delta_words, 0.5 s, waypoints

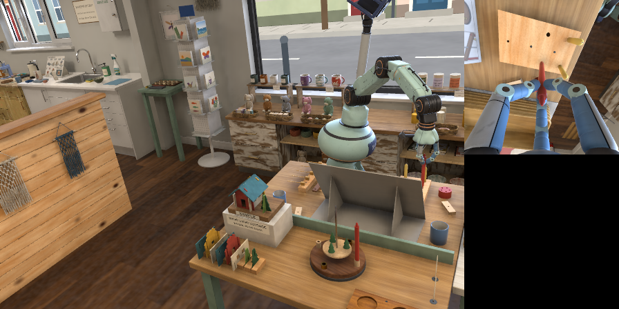R 708 823 1462, 0 100 0, 78 0 63, 8, tips 0 -11 145, 10 6 145, -11 6 146. Base. Camera 987, -6 42 91, 99 14 0

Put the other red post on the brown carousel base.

R left 11 up 51 away 11 cw 2 close 8t500514492i483490489m518490488 B500500500
